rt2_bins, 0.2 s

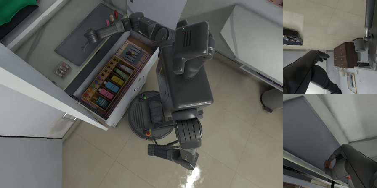R 444 -528 801, -30 -24 -93, 66 -75 -2, 7, tips 15 31 124, 16 61 125, 7 45 62, -10 42 56, -22 42 50. L -105 309 617, -92 -21 34, 40 -46 80, 96, tips 15 12 123, 21 -106 124, 4 -106 125, -13 -107 122, -28 -104 102. Base. Camera 267 235 1815, -11 -28 -95, -99 14 7

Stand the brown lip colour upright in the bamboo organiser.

0 121 138 127 148 107 131 255 128 128 128 128 128 128 128 128 128 128 128 128 128 128 128 128 128 128 128 128 128 0 128 128 128 128 128 128 128 128 128 128 128 128 128 128 128 128 128 128
